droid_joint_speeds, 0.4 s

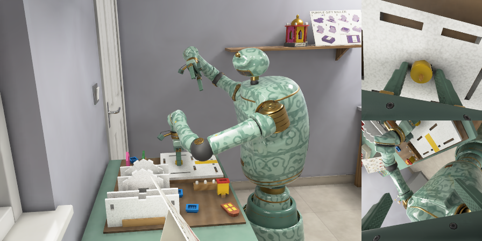R joints 122 79 -68 114 -66 110 -138, 345 -251 1189, -8 74 -66, -42 -63 -65, 110. L joints 81 10 -75 94 116 -129 125, 471 -3 853, 0 1 -100, 0 -100 -1, 48. Torso joints 239. Base. Camera 548 1465 1479, -6 -96 -28, -100 7 -3

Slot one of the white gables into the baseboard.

[0.00, 0.00, 0.00, 0.00, 0.00, 0.00, 0.00, 0.00, 0.21, 0.02, -0.03, 0.03, 0.24, -0.03, 0.08, 0.75, 0.000, 0.000, 0.000, 0.000]
